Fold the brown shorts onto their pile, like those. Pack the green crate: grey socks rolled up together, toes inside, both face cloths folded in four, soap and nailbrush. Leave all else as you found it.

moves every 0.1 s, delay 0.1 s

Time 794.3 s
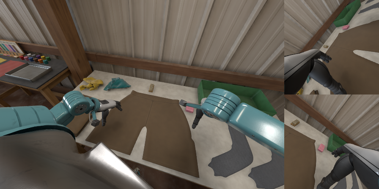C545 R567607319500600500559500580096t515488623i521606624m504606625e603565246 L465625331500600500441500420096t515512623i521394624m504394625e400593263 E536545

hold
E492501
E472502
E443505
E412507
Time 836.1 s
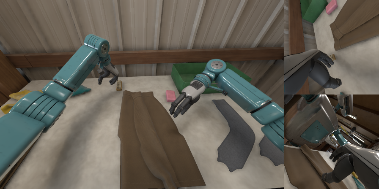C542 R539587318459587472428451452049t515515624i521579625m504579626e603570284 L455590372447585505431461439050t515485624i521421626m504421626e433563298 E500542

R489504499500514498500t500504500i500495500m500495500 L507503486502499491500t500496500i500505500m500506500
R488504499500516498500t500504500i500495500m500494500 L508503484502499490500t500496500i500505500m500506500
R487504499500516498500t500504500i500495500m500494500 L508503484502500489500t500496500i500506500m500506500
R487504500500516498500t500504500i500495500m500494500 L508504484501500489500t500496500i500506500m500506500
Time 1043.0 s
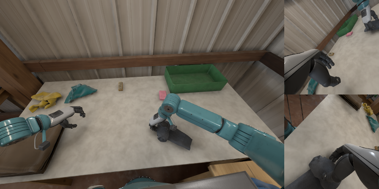C548 R530651317541591490412542520050t515514624i521579625m504579626e593596282 L425625317512597523455526414041t515481625i521426625m504426625e370552233 E492548

R501508500
R501505500t500503500i500498500m500498500
R501503499t500509499i500495499m500497499
Rt501519497i500489499m500494499
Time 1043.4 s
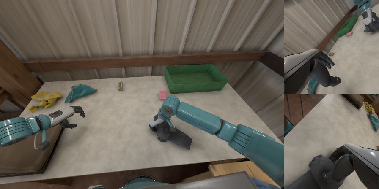C548 R531653317541591490412542520045t515517624i521577625m504577625e593596281 L425625317512597523455526414041t515481625i521426625m504426625e370552233 E492548

R501501500t502530492i499481496m500490497
R501501500t503532489i499478495m500487497
R501501500t502521492m500488497
R501501500t501509498i500491498m500493500
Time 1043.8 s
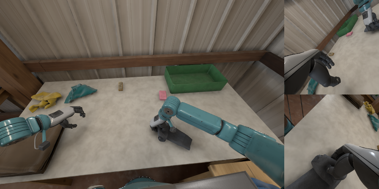C548 R531654317541591491412542520007t516541619i521562623m504565622e593596281 L425625317512597523455526414041t515481625i521426625m504426625e370552233 E492548

R502501500t500503500i500494499m500497501
Rt500502501i500495500
Rt500499501i500497500
R501501499t500501500i500496499m500498500
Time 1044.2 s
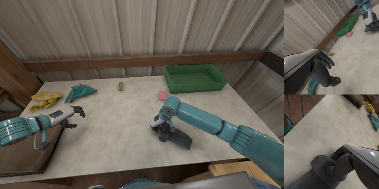C548 R532654317541591491412542520009t516538622i521562624m504563624e593596281 L425625317512597523455526414041t515481625i521426625m504426625e370552233 E492548

R502501499t499500500i500497499
Rt500503500i500496499m500498500
R502500500t501512496i500490497m501495499
Rt502523490i499484494m501491497
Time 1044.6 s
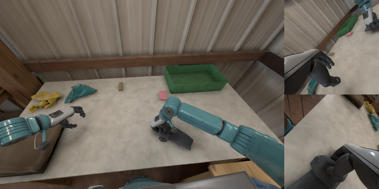C548 R532654317541591491412542520008t516538622i521560624m504562624e594596280 L425625317512597523455526414041t515481625i521426625m504426625e370552233 E492548

Rt503527487i499481492m501489496
R501501499t503527487i499480492m500490496
R502500499m500490496
Rt503527486i499479491m500489496
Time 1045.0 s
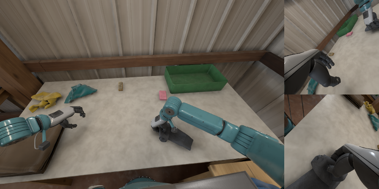C548 R533654316541591491412542520005t517540622i521560624m504560624e595596280 L425625317512597523455526414041t515481625i521426625m504426625e370552233 E492548

R503500500t503528486i499478491
R503500500m500488495
R502499499t503529485i500477490
Rt503530485m501488495
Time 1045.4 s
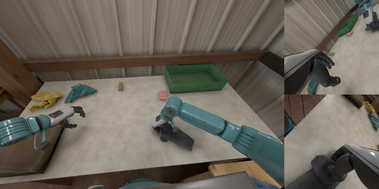C548 R534654316541591491412542520005t516540622i521560625m503559625e595596280 L425625317512597523455526414041t515481625i521426625m504426625e370552233 E492548

hold
Ri499477490
Rt503530484m500487494
Ri499476489
hold
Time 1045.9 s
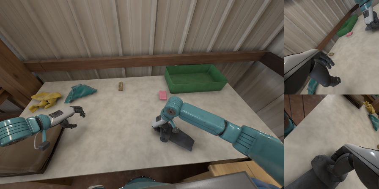C548 R534654316541591490412542520004t516540623i520560625m503559625e595596280 L425625317512597523455526414041t515481625i521426625m504426625e370552233 E492548

Rt503531484
Rt503531484
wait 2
R501499500501500502500
R502498500501500504500
R504496500502500507500
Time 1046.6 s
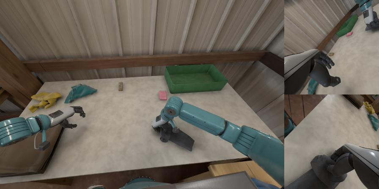C548 R534653316540591491411541521004t517540623i522559625m503559625e596596279 L425625317512597523455526414041t515481625i521426625m504426625e370552233 E492548

R505494499503500511500
R505493498503501514500
R506492499503501515500
R506492499503501515500i498476489
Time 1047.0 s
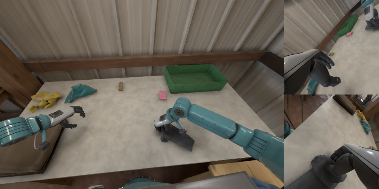C548 R535651316524597495406525523004t517540623i522560625m503559625e605593273 L425625317512597523455526414041t515481625i521426625m504426625e370552233 E492548

R507492498504500515500
R508493498504501515500i499475489
R509494498504501515500m502487494
R509495498504501515500
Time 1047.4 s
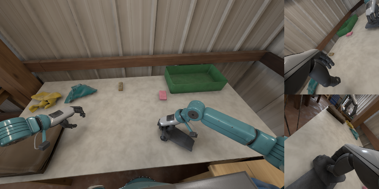C548 R537648315505600499403505524004t516541622i518560625m503559625e613590267 L425625317512597523455526414041t515481625i521426625m504426625e370552233 E492548

R509495498504501515500i501474488
R510495497504501515500m500486493
R510496497503501515500m500486493
R510497497503501515500t503531484
